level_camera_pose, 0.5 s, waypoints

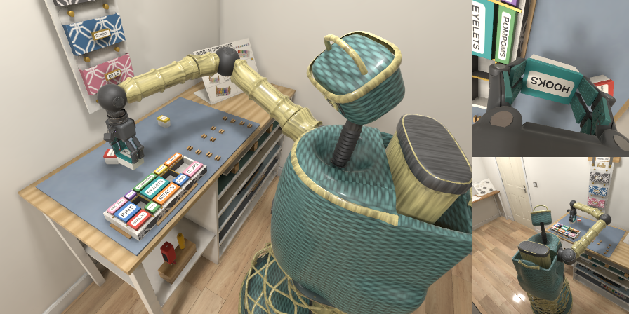R -385 641 745, -1 100 0, -87 -1 49, 82. Base. Camera 768, 2 66 75, 100 -3 0
R404660436499600500413499549082 B500500500

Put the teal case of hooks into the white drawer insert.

R431660440500600500404500471076
